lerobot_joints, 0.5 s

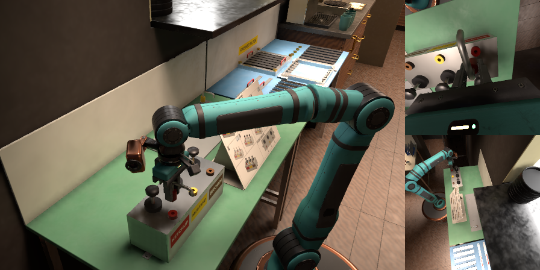R joints -43 -14 108 0 86 42, 391 310 1005, 0 -1 -100, -2 100 -1, 24. Base. Camera -27 892 1666, 41 -73 -54, -86 -51 3
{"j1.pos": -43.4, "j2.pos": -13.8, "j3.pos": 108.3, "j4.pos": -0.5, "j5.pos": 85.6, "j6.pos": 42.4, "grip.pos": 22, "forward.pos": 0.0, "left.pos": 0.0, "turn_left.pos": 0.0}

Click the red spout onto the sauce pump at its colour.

{"j1.pos": -45.0, "j2.pos": -13.6, "j3.pos": 110.4, "j4.pos": -0.2, "j5.pos": 83.0, "j6.pos": 44.5, "grip.pos": 0, "forward.pos": 0.0, "left.pos": 0.2, "turn_left.pos": 0.0}
